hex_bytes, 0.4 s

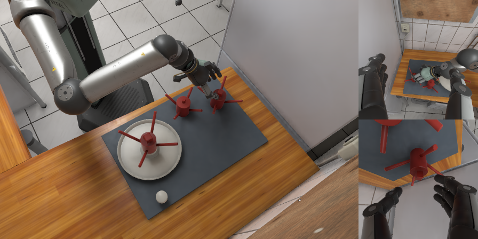R 159 824 535, 62 78 2, -4 0 100, 65, tips 0 -43 145, 23 41 147, 0 40 147, -23 40 147. L 78 533 672, 52 42 -75, -83 1 -56, 126, tips 0 76 145, 23 -74 147, 0 -74 147, -23 -74 147. Base. Camera 1846, 3 90 43, 100 -4 0

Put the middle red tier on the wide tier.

80E82083880F7F480D7B98008008008008008008008008008008008008018067FE800800800000800800800800800800800800800800800800800800800
